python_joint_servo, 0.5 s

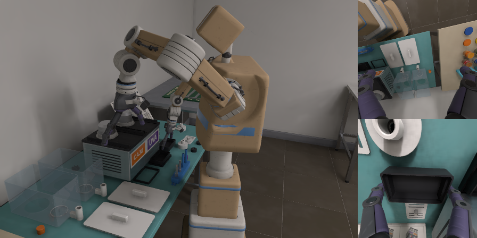R joints 60 64 -118 82 -24 -13 31, 308 -510 26, 20 -5 -98, 26 97 0, 126, tips 0 -76 145, 0 71 146. L joints 145 47 -120 113 -84 34 35, 348 331 471, 7 -4 -100, 42 91 0, 126, tips 0 94 133, 0 -94 134. Torso joints 586. Base. Camera 115 1167 868, 7 -93 -37, -100 -8 3
right.servo_j([1.048, 1.126, -2.055, 1.436, -0.411, -0.220, 0.546])
right.gripper.move(0.126)
right.move_thumb(0.000, -0.076, 0.145)
right.move_index(0.000, 0.071, 0.146)
left.servo_j([2.526, 0.816, -2.089, 1.978, -1.465, 0.597, 0.615])
left.gripper.move(0.126)
left.move_thumb(0.000, 0.094, 0.133)
left.move_index(0.000, -0.094, 0.134)
torso.move(0.586)
base.move(0.000, 0.000, 0.000)

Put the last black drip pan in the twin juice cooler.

right.servo_j([1.076, 1.156, -2.048, 1.479, -0.442, -0.232, 0.543])
right.gripper.move(0.112)
right.move_thumb(0.000, -0.065, 0.149)
right.move_index(0.000, 0.058, 0.151)
left.move_index(0.000, -0.093, 0.133)
